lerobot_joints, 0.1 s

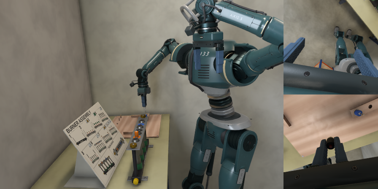R joints 55 113 -85 127 -97 60 56, 223 -470 148, 0 -1 -100, -64 -77 1, 16. L joints 146 71 -103 119 127 -115 54, 290 308 475, 1 0 -100, 0 -100 0, 110. Torso joints 479. Base. Camera 842 1045 615, -36 -90 -24, -92 39 -8
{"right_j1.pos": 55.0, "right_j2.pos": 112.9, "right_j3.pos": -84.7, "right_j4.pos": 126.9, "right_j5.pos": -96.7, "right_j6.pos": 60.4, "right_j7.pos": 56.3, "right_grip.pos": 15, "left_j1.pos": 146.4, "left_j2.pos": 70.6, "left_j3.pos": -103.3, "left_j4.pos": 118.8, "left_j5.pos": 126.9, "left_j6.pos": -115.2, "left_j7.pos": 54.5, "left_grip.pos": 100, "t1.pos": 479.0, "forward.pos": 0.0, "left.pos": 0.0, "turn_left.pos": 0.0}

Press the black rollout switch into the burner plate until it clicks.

{"right_j1.pos": 55.4, "right_j2.pos": 106.5, "right_j3.pos": -79.0, "right_j4.pos": 131.9, "right_j5.pos": -98.9, "right_j6.pos": 67.2, "right_j7.pos": 67.9, "right_grip.pos": 0, "left_j1.pos": 146.4, "left_j2.pos": 70.6, "left_j3.pos": -103.3, "left_j4.pos": 118.8, "left_j5.pos": 126.9, "left_j6.pos": -115.1, "left_j7.pos": 54.4, "left_grip.pos": 100, "t1.pos": 479.0, "forward.pos": 0.0, "left.pos": 0.0, "turn_left.pos": 0.0}
